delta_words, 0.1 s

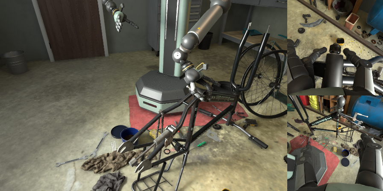R -107 243 1277, 55 47 -69, -73 -12 -67, 126, tips 0 -75 145, 23 74 147, 0 74 147, -23 74 147. L 290 460 731, 49 67 -55, -74 -1 -67, 44, tips 0 31 145, 23 -101 130, 0 -30 146, -23 -102 129. Camera 1002, -1 53 85, 100 2 0

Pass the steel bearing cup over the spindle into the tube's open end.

R tipaway 0 L right 2 near 2 tipaway 3 cw 1 tipleft 4 open 1t500501500i500500500m500500500r500500500
